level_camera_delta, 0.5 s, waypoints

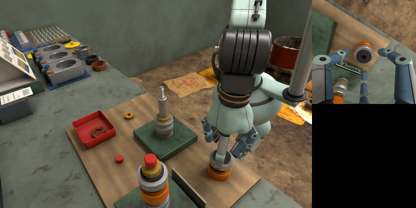R 137 400 336, -1 100 0, 56 0 -83, 77, tips 0 -47 147, 40 23 147, -40 23 147. Base. Camera 1365, -4 60 80, 100 7 0

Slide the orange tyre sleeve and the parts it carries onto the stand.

R500519500497500498495t500504500i498498499m502498500 B500500500
